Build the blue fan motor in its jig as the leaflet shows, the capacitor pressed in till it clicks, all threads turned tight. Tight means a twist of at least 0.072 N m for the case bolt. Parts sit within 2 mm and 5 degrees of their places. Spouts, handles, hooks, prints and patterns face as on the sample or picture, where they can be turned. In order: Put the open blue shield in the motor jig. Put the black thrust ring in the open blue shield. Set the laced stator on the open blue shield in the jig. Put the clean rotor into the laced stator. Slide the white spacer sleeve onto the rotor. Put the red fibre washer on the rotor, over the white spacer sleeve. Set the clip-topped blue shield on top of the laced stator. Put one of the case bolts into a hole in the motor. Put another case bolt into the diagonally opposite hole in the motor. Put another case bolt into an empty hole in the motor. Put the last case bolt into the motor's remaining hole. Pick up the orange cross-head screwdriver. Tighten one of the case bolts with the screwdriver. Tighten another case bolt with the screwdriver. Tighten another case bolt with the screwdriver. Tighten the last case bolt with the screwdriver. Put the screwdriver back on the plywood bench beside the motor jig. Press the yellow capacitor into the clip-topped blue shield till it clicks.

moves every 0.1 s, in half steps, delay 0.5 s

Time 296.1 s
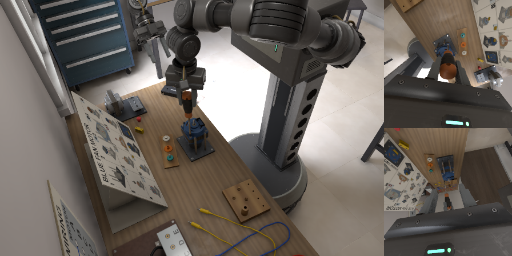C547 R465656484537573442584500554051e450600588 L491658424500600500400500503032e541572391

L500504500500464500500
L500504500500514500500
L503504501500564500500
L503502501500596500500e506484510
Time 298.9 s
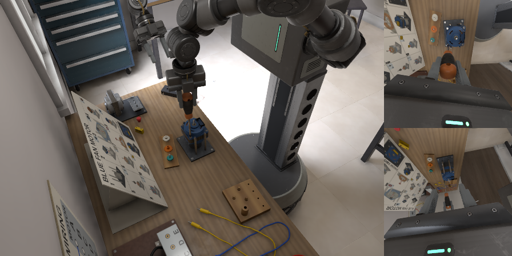C547 R465656484537573442584500554051e450600588 L491659424500600499600500500032e545560402

hold
hold
L499496498500500500500
L500492500500494500500
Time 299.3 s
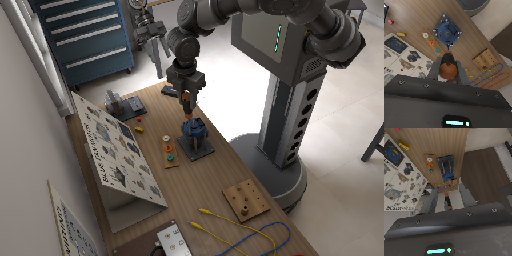C547 R465656484537573442584500554051e450600588 L491659424500600499573500432032e545559404

L500492500500458500500
L500496500500416500500
L500498500501394502500
L500498500501390502500
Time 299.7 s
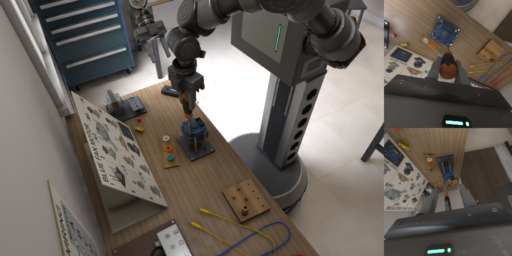C547 R465656484537573442584500554051e450600588 L491659424500600499568499427032e545559404

L502500499500392500500
L502500499500392500500e494514487
L500500500498390501500
L500498500498392501500
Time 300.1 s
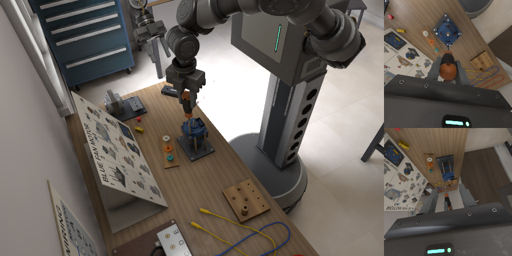C547 R465656484537573442584500554051e450600588 L491658424500600499595500468032e545561401

L500498500501392502500
L502500499501390502500
L502500499500390500500
L501500502500390500500e495514492
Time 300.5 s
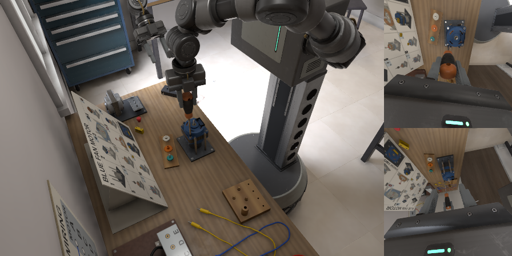C547 R465656484537573442584500554051e450600588 L491659423500600499590500544032e544564398

L499498503498390501500
L501498502498390501500
L500498500501390502500
L502500499501390502500
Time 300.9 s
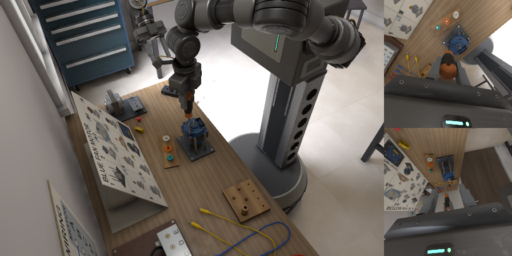C547 R465656484537573442584500554051e450600588 L491659423500600500533500595032e543568394

L502500499500392500500e497502499
L501500502500390500500e500492507
L499498503500390500500
L501498502500390500500e500502500
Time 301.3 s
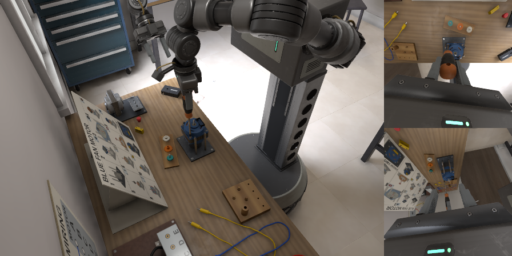C547 R465656484537573442584500554051e450600588 L491658424500600499456501590032e542572392

L500498500500390500500e501496502
L502500499500390500500
L500500500498390501500e501496502
L500500500498392501500e502496503
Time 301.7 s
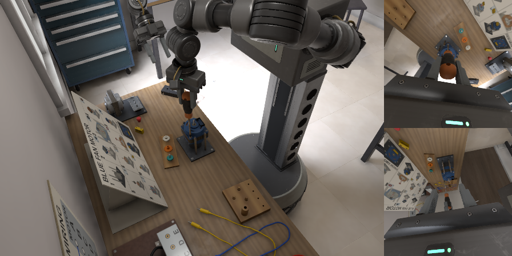C547 R465656484537573442584500554051e450600588 L491659424500600499406500533032e541572391

L501500502500400500500
L501502502501418502500
L500504500501464502500
L502504499500516500500
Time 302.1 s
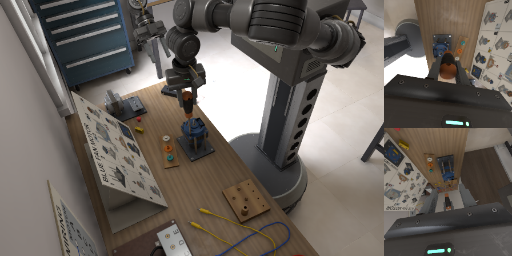C547 R465656484537573442584500554051e450600588 L491659423500600499410500457032e541573391

L500502500500564500500
L500502500499594498500
L500500500499610498500
L502500499500612500500
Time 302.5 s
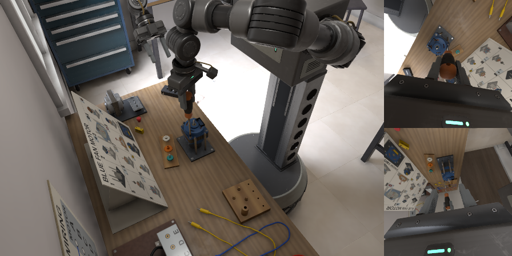C547 R465656484537573442584500554051e450600588 L491659424500600499444499417032e541574390

L502500499500612500500e506480510
L502500499499614498500
L500500500499614498500
L500500500499612498500e505482516
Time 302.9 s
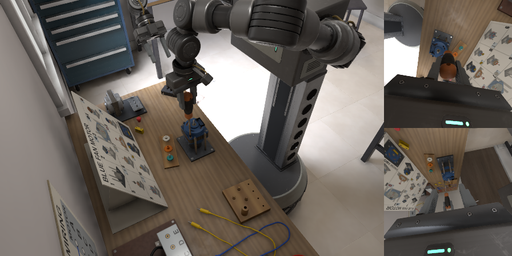C547 R465656484537573442584500554051e450600588 L491659424500600499408500461032e541573391

L500500500499612498500
L502500499499612498500
L502500499500612500500e506480517
L501500497500612500500
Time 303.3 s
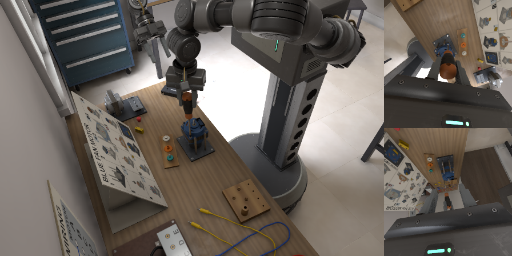C547 R465656484537573442584500554051e450599588 L491659424500600499408500540032e542569394

L500500500499612498500
L500500500499614498500
L500500500499614498500e502480522
L500500500499614498500
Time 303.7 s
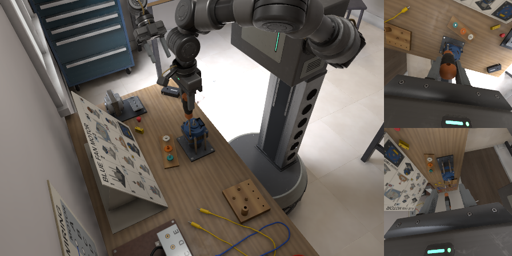C547 R465656484537573442584500554051e450600588 L491659424500600500465500594032e543565397

L500500500499612498500e501492509
L499500498500614500500
L499500498502612499500e500504496
L500500500500612500500
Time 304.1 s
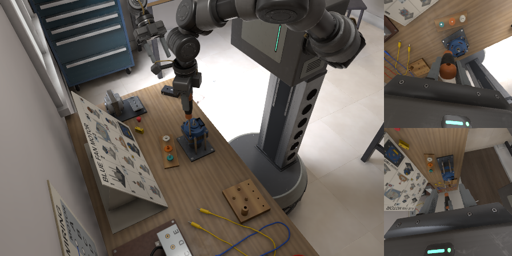C547 R465656484537573442584500554051e450600588 L491659424500600500543500590032e544562400

L500500500500614500500e499498503
L500500500500614500500
L500500500499612498500
L500500500499606498500
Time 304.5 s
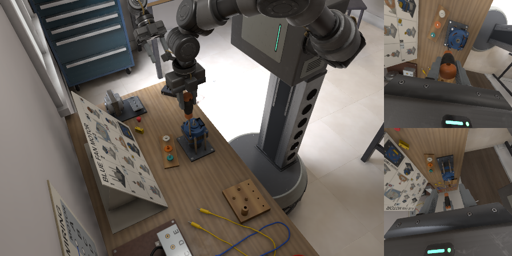C547 R465656484537573442584500554051e450600588 L491659424500600500595500531032e544560402

L500500500500568500500
L500500500500528500500
hold
hold
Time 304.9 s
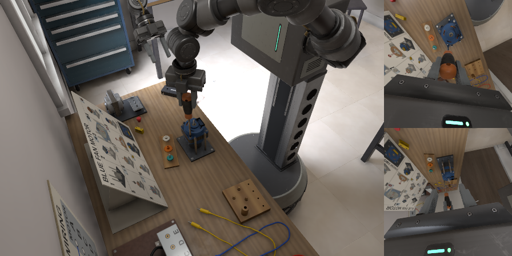C547 R465656484537573442584500554051e450599588 L491660424500600499588500453032e545559404

L500496500
L502494499500494500500
L502494499500458500500
L500496500498418501500
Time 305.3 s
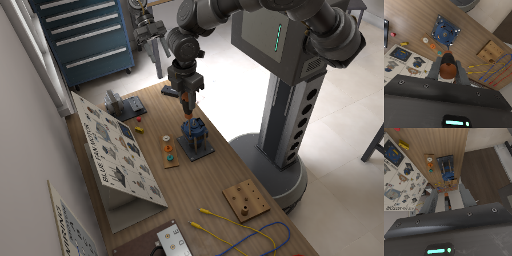C547 R465656484537573442584500554051e450599588 L490660424500600499570499428032e545558405

L500498500499396503500
L500498500501392502500
L500500500501392502500
L500500500500390500500e496514486
L503500501500390500500
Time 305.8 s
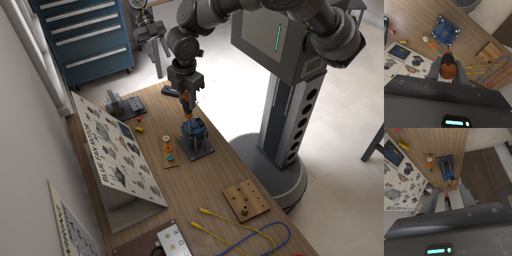C547 R465656484537573442584500554051e450599588 L491659424500600499582499443032e545559404

L503498501500390500500
L500498500499390503500
L500500500499390503500
L502500499500390500500e495516489
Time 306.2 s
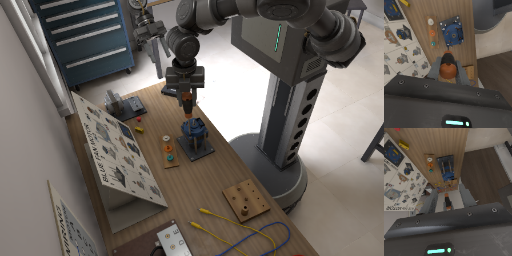C547 R465656484537573442584500554051e450599588 L490659423500600499599500517032e544562399

L502500499500392500500
L501498502500390500500
L501498502500390500500
L500500500500392500500e495514489
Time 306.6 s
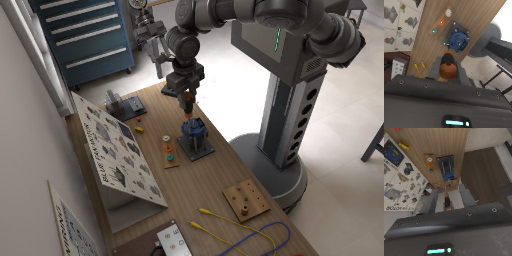C547 R465656484537573442584500554051e450600588 L490659423500600499558501582032e543566395

L500500500498392501500
L501500502498402501500
L501502502500418500500
L500504500500464500500
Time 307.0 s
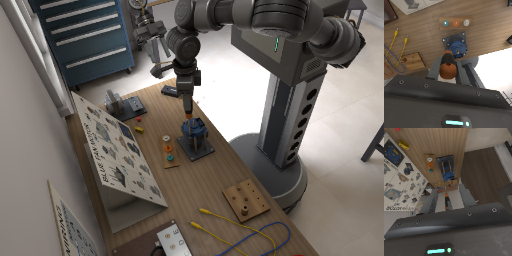C547 R465656484537573442584500554051e450600588 L491659424500600499484501599032e542570393

L502506499500516500500
L502504499500566500500e504488507
L502502499500596500500
L500502500499610498500
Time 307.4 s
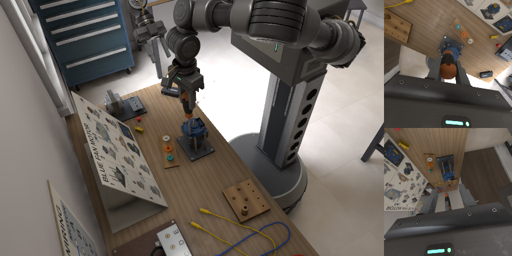C547 R465656484537573442584500554051e450599588 L491659424500600499422501563032e541573391

L500502500499616498500
L499502498499614498500e505480516
L501502497500614500500
L502502499500614500500
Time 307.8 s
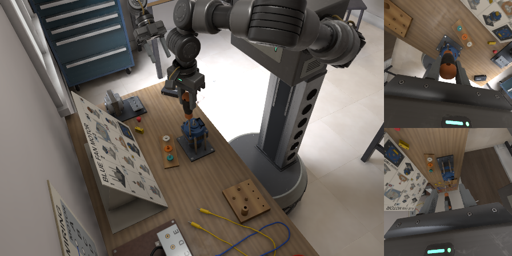C547 R465656484537573442584500554051e450600588 L491660424500600500436500576032e542572392

L500502500499616498500e504480518
L500502500499616498500
L500502500499616498500
L500502500499616498500
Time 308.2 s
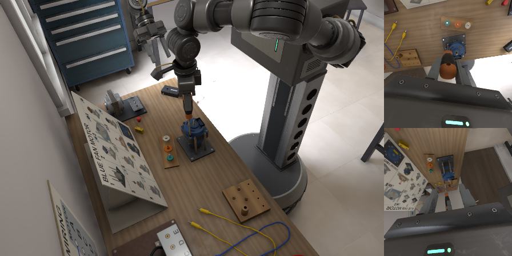C547 R465656484537573442584500554051e450600588 L491660424500600499512501599032e543568394

L500500500500492500500
hold
hold
hold
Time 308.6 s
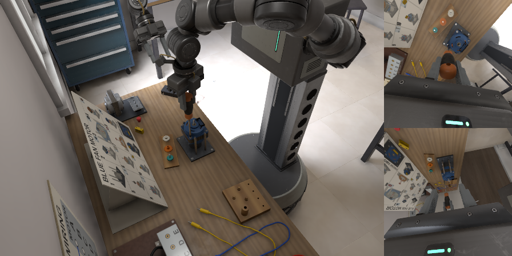C547 R465656484537573442584500554051e450600588 L491660424500600499581500559032e544564398

hold
L502500499500514500500
L501502497501528502500
L501502497503536501500
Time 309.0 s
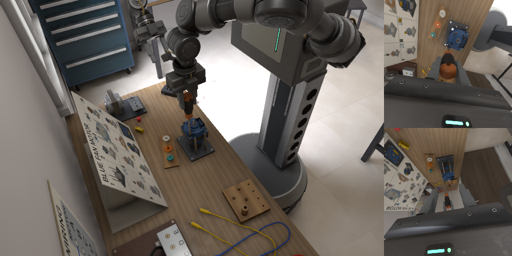C547 R465656484537573442584500554051e450600588 L491660424500600499585500553032e543565397

L499502498500536500500
L500502500500524500500e499494510
hold
hold
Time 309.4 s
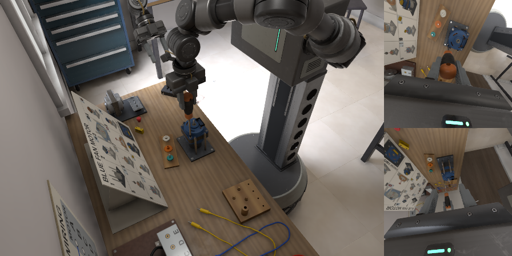C547 R465656484537573442584500554051e450600588 L491660424500600499588500548032e544565397

hold
hold
L500502500500492500500
L500500500500484500500
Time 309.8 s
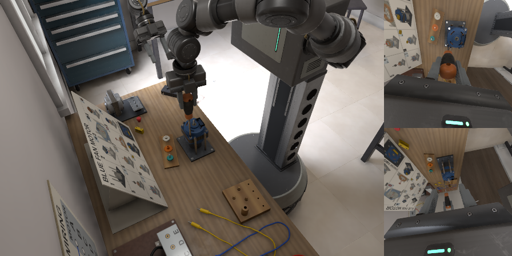C547 R465656484537573442584500554051e450600588 L491660423500600500595500530032e544563398

L500494500500486500500
L500488500500490500500
L498470504500482500500
L492458514500468500500
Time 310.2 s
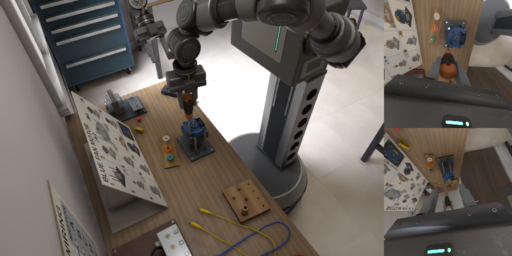C547 R465656484537573442584500554051e450600588 L491660423500600500595500530032e544563398

L478466544500460500500
L464486570500458500500
L463498568500460500500
L471500549500456500500
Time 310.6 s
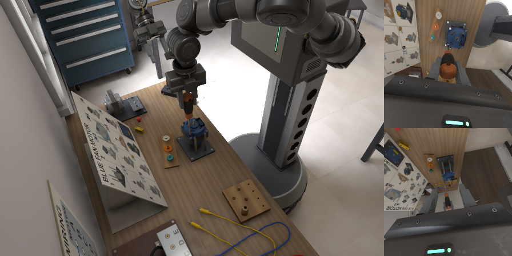C547 R465656484537573442584500554051e450600588 L491658423500600500592500539032e545563398

L489500524500430500500
L500502507500404500500
L503502498501390502500e492518484
L501502497501390502500
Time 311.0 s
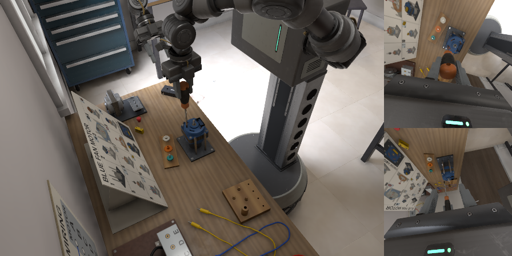C547 R465656484537573442584500554051e450600588 L486653433500600500578500563032e539563406

L501502502500390500500
L499504503500386500500e490518492
L500504500500388500500e497506499
L502502499500388500500
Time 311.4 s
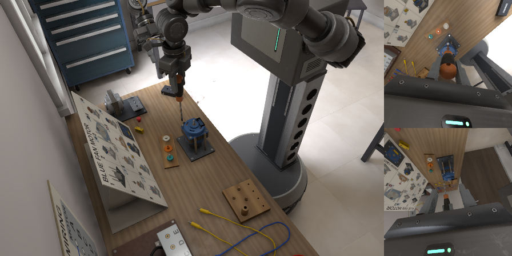C547 R465656484537573442584500554051e450600588 L483653438500600500533500594032e536567406

L502502499500386500500e500500500
L500502500500388500500
L501502502500388500500e502496503
L501502502500388500500e500500500
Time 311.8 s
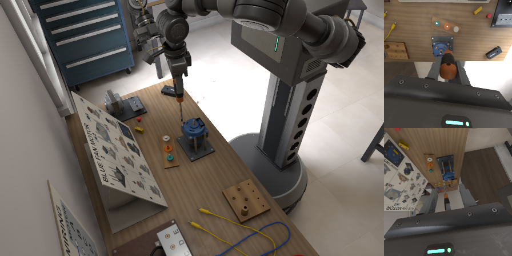C547 R465656484537573442584500554051e450600588 L483654438500600500456500590032e535570404

L500502500500388500500e501498502
L500502500502386499500e499502498
L500502500500386500500e500500500
L500502500500388500500e499502498
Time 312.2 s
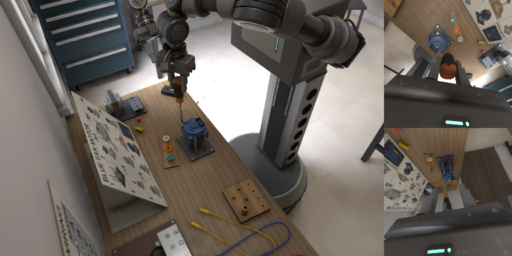C547 R465656484537573442584500554051e450600588 L483655438500600500405500531032e534571404

L501504502500388500500e499504498
L501502502500388500500e501502497
L500502500500386500500e500506496
L502502499500394500500
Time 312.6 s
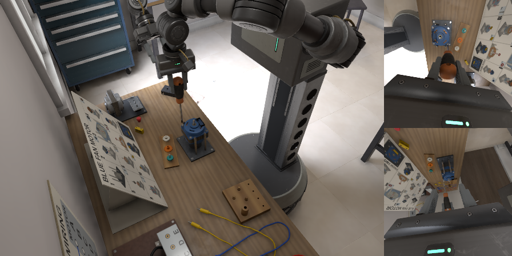C547 R465656484537573442584500554051e450600588 L483655438500600500412500453032e534571404

L502502499500432500500
L500498500500472500500
L500498500
hold
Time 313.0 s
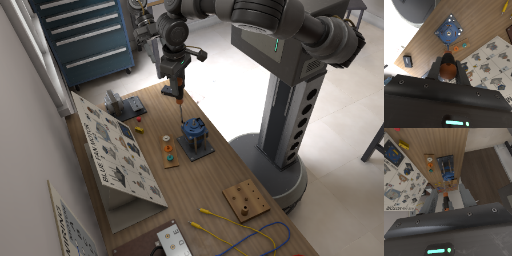C547 R465656484537573442584500554051e450600588 L483656438500600500473500404032e534572404

hold
L500502500
L500506500
L500508500
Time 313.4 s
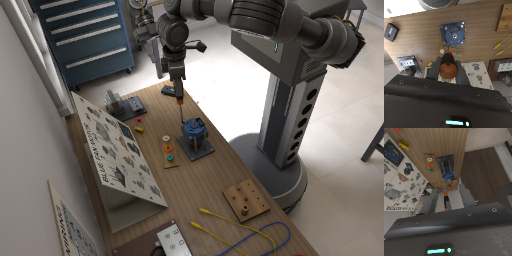C547 R465656484537573442584500554051e450600588 L483656438500600500513500401032e533574403

L502508499
L503506501
L503506501501502502500
L500504500501516502500
L500502500500536500500
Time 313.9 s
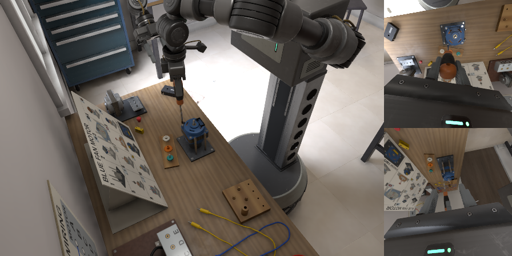C547 R465656484537573442584500554051e450600588 L483657438500600500513500401032e533574403

L498502501500568500500e504486510
L500502500500596500500
L501504502500612500500
L501504502500614500500e508478514
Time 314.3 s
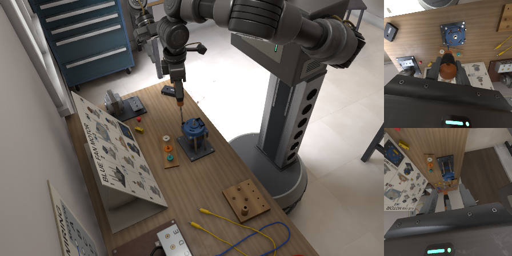C547 R465656484537573442584500554051e450600588 L483659438500600500512500401032e533575402

L500502500500614500500
L500502500500608500500
L500502500500584500500
L500502500500556500500
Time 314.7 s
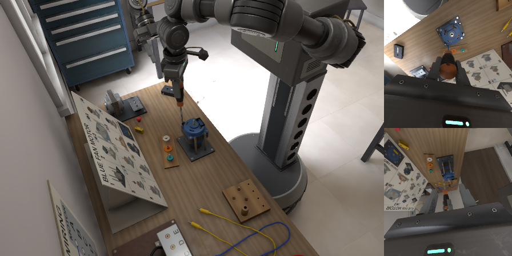C547 R465656484537573442584500554051e450600588 L483659438500600500460500408032e534572404

L500502500500542500500e505488508
L500502500500538500500
L500500500500536500500
L500500500500542500500
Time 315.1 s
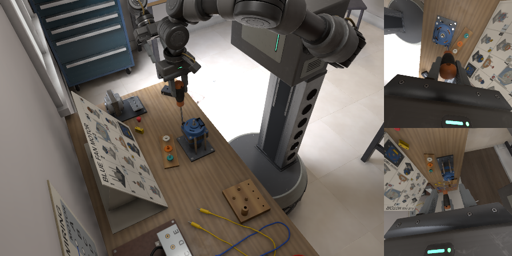C547 R465656484537573442584500554051e450600588 L483659438500600500407500463032e535568407

L500502500500568500500
L500502500500596500500
L500502500500608500500e508480521
L500502500500612500500
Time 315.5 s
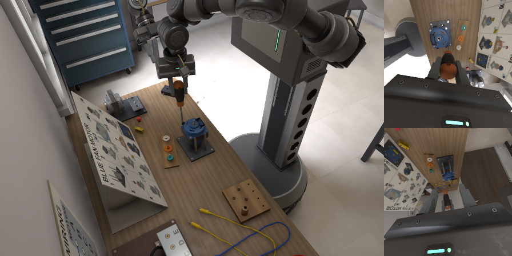C547 R465656484537573442584500554051e450600588 L483659438500600500400500493032e536566408

L500502500500612500500
L500502500500614500500
L500502500500614500500
L500502500501614502500e504494507
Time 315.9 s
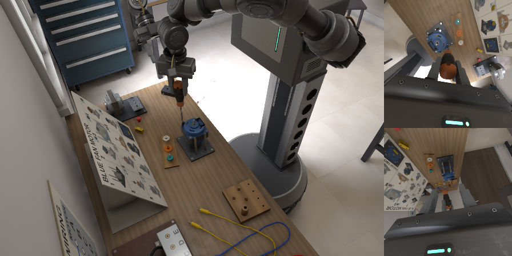C547 R465656484537573442584500554051e450600588 L483659438500600500411500546032e537563411

L500502500501614502500e500502496
L500502500500614500500
L499502498500614500500e499502498
L500502500500614500500e499506494
